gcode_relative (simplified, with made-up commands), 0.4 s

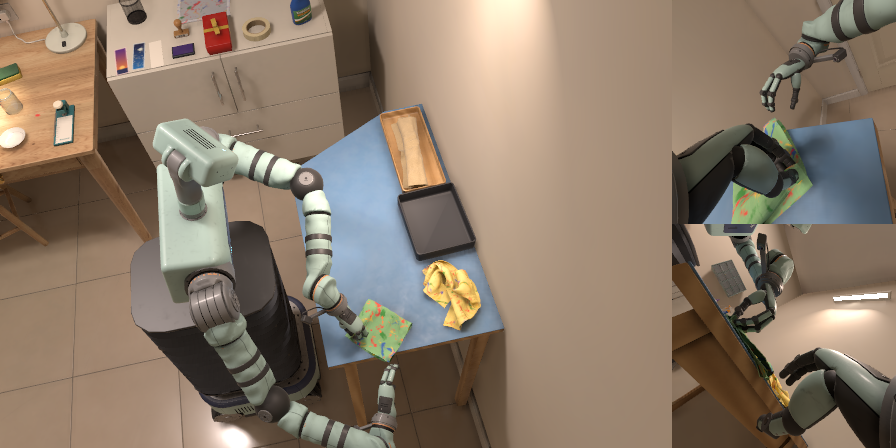R 457 -410 0, 45 67 -60, 16 60 79, 51, tips 13 8 104, 18 71 105, 3 71 105. L 379 -275 18, 0 0 -100, -74 67 0, 1, tips 13 -33 103, 17 -46 104, 3 -48 104. Base. Camera 353 -902 1616, 2 53 -85, 98 -19 -9

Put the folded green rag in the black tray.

T1 G91 G1 X-1.3 Y23.0 Z1.7 A0.0 B0.0 C0.0 S51.2
T2 G91 G1 X0.0 Y0.0 Z0.0 A0.0 B0.0 C0.0 S0.0
T2 M100 (thumb) -0.7 -1.2 -0.5
T2 M100 (index) 0.1 1.4 -0.5
